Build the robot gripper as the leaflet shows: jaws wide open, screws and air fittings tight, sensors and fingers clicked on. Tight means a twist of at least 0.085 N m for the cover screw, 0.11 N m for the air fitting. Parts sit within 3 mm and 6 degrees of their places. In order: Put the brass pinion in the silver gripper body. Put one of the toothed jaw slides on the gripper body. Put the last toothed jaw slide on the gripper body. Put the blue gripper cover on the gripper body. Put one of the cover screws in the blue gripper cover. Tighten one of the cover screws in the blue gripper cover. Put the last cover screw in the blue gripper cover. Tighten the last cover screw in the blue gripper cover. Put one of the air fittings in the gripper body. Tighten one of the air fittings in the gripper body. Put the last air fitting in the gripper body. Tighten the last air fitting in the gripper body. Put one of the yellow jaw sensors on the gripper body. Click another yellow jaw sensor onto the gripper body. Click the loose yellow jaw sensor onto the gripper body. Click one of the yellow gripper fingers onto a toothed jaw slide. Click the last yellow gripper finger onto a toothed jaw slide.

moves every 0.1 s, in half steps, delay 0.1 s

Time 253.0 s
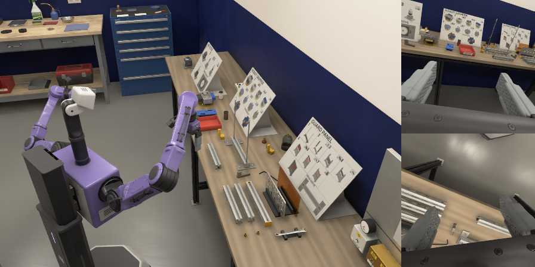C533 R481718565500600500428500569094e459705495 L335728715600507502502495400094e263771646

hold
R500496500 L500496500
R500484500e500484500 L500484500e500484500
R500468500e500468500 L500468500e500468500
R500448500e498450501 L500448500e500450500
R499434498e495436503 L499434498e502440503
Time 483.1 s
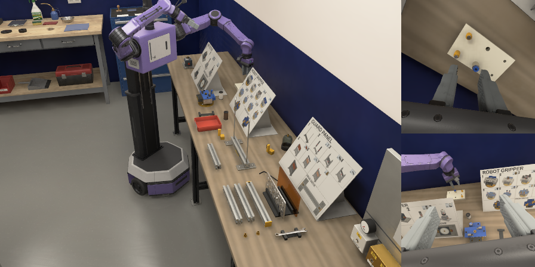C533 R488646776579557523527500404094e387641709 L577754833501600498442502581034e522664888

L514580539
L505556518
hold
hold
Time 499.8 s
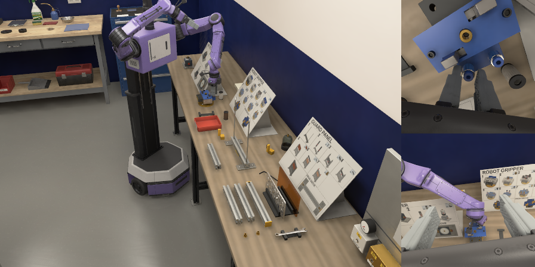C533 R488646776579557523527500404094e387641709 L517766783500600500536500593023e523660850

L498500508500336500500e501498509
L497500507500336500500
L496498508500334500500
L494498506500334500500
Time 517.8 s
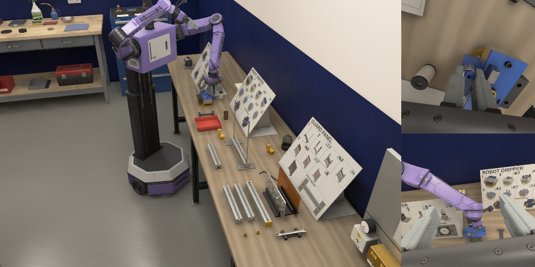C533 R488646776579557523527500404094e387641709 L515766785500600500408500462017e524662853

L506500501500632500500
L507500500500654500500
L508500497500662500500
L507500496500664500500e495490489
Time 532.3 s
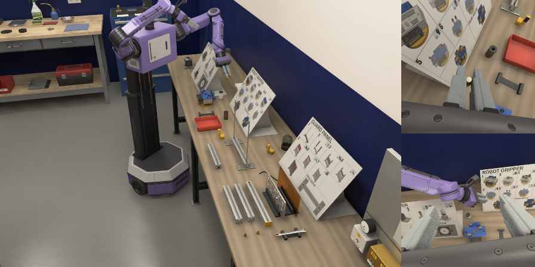C533 R488646776579557523527500404094e388641709 L539729774529574439409501458012e521660885

L362580481497450499500
L359580505496450498500
L362580527497452499500
L372580542497454499500
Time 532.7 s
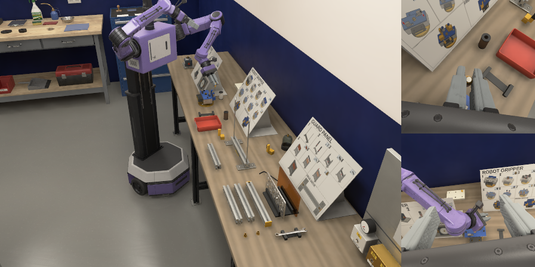C533 R488646776579557523527500404094e388641709 L517743769545574449424501435012e525661863

L386578549497460499500
L414574540497468499500
L441566530500478500500
L468546517500488500500
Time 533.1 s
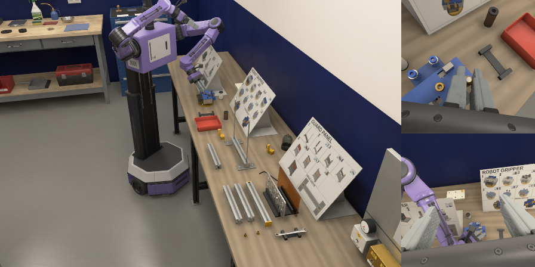C533 R488646776579557523527500404094e388641709 L500754775554573458439500421012e522667840

hold
hold
hold
hold
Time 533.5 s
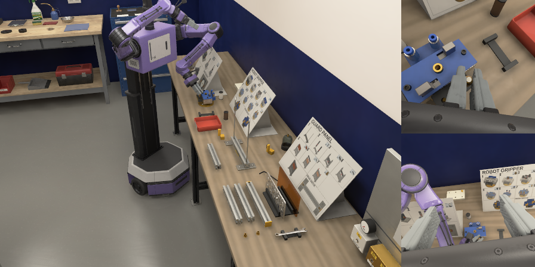C533 R488646776579557523527500404094e388641709 L494761778557573462445500417012e520671833

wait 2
L500502500
hold
L500504500
L500506500
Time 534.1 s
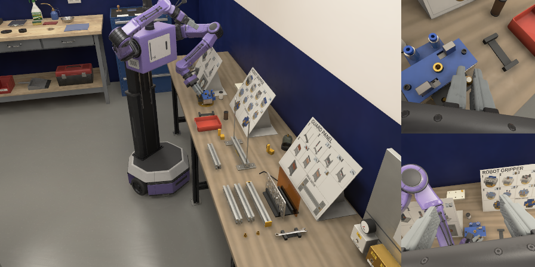C533 R488646776579557523527500404094e387641709 L494761778557573462445500417012e520671833

L500508500
L500510500
L500512500
L500512500
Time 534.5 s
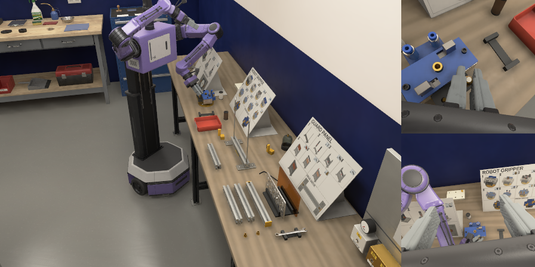C533 R488646776579557523527500404094e387641709 L494762778557573462445500417012e520672833

L498512501
L500498500
hold
hold
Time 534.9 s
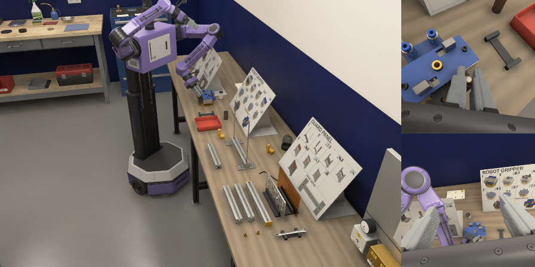C533 R488646776579557523527500404094e387641709 L494764778557573462445500417012e520673832

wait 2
L500500500
hold
L500502500
L502502499
hold
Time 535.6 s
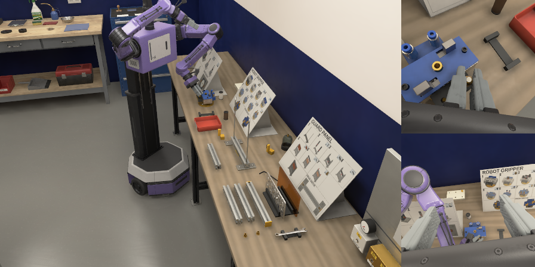C533 R488646776579557523527500404094e387641709 L494763778557573462445500417012e520672833

L501502502
hold
L499502503
L498502501
L497502499
hold
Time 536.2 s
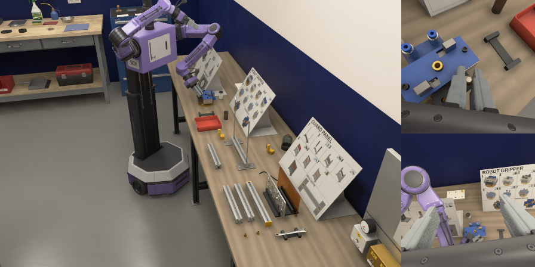C533 R488646776579557523527500404094e387641709 L494763778557573462445500417012e520673833

L499502498
L499506498
L500510500
L500512500
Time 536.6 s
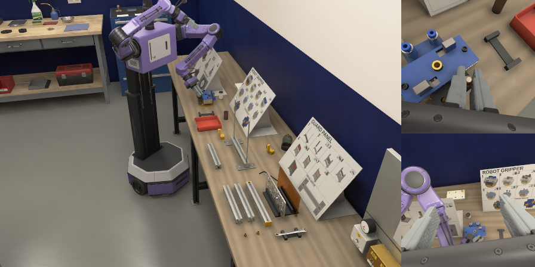C533 R488646776579557523527500404094e387641709 L494764778557573462445500417012e520673832

L500512500
hold
hold
hold
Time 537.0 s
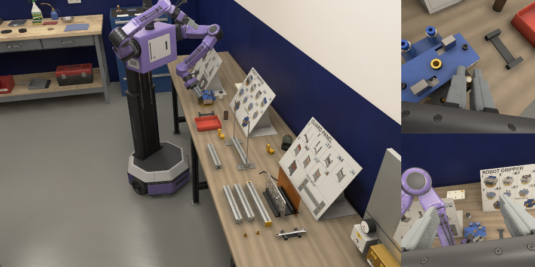C533 R488646776579557523527500404094e388641709 L494766778557573462445500417012e520674832

hold
L500510500
L500518500
L500524500
L500526500
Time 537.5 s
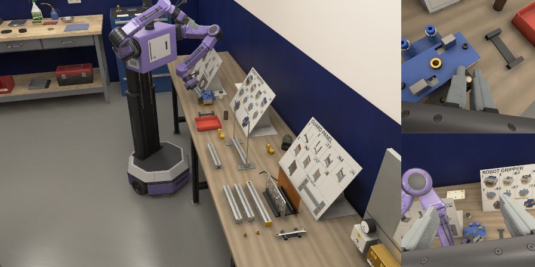C533 R488645776579557523527500404094e387641709 L494766778558572462445500417012e520675831

L500528500
hold
hold
L500524500
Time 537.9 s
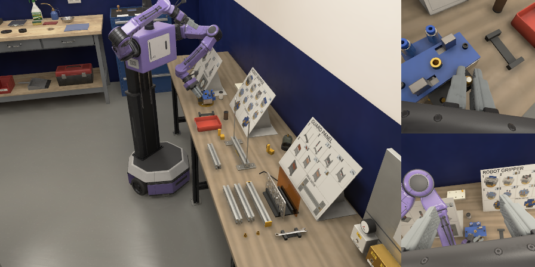C533 R487645777579557522527500404094e387641709 L494767778559571462445501417012e519675830

L500512500
L500500500
L500498500
hold
L500496500
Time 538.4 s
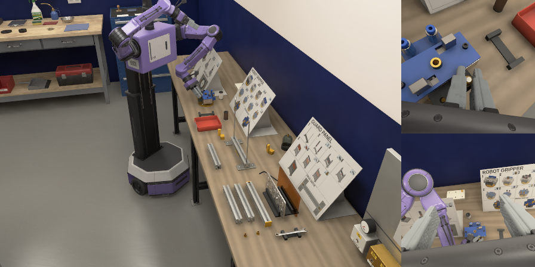C533 R488646776579557523527500404094e387641709 L494767778558572462445501416012e519675831

hold
hold
hold
L500500500500500500500
hold
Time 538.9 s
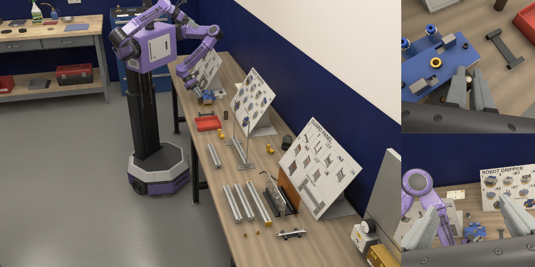C533 R488645776579557523527500404094e387641709 L494767778558573463445500416012e520675831

hold
hold
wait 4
L500500500500500500511
hold
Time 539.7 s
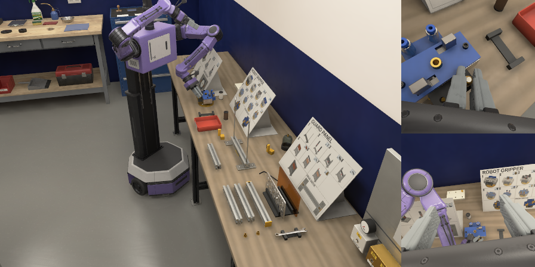C533 R488646776579557523527500404094e387641709 L494766778558572463446500416012e520675831

hold
hold
L506496506
L505468504501502502500
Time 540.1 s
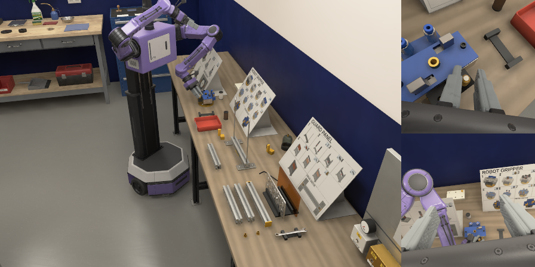C533 R488645776579557523527500404094e387641709 L493766777558572462445500416022e520675831

L505436504
L506406501
L507388500
L513380498501500497500
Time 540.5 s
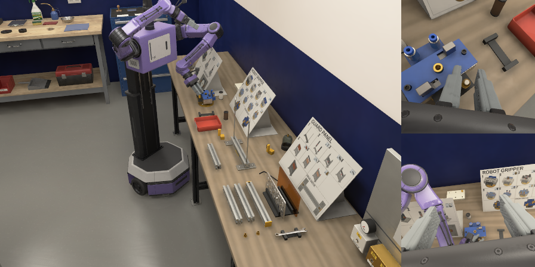C533 R488646776579557523527500404094e388641709 L494761778557573462445500417023e521670835

L526378495501502494500
L550388493501504490500
L579406488501508487500
L615448486501512483500
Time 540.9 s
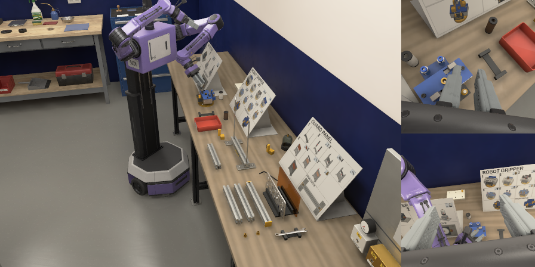C533 R488646776579557523527500404094e387641709 L498741777558572462444502417023e522659845

L642482482502516477503
L658484489503522476500
L655462498506526477500
L633420512511528481500
